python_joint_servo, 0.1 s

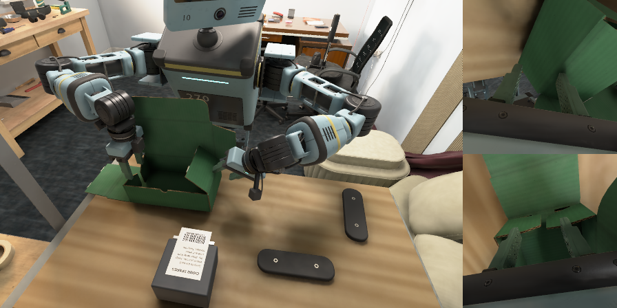R joints 127 33 -92 103 -84 91 -21, 499 -131 101, 1 0 -100, -100 -1 -1, 57. L joints 121 50 -91 100 131 -72 52, 469 143 116, -27 -63 -73, 25 -78 58, 50. Torso joints 373. Base. Camera 953 249 627, -74 -13 -66, -20 98 3
right.servo_j([2.212, 0.581, -1.599, 1.795, -1.468, 1.583, -0.367])
right.gripper.move(0.057)
left.servo_j([2.110, 0.879, -1.593, 1.751, 2.284, -1.254, 0.913])
left.gripper.move(0.050)
torso.move(0.373)
base.move(0.000, 0.000, 0.000)

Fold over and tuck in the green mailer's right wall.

right.servo_j([2.193, 0.583, -1.614, 1.795, -1.482, 1.570, -0.370])
right.gripper.move(0.058)
left.servo_j([2.106, 0.881, -1.591, 1.743, 2.286, -1.268, 0.899])
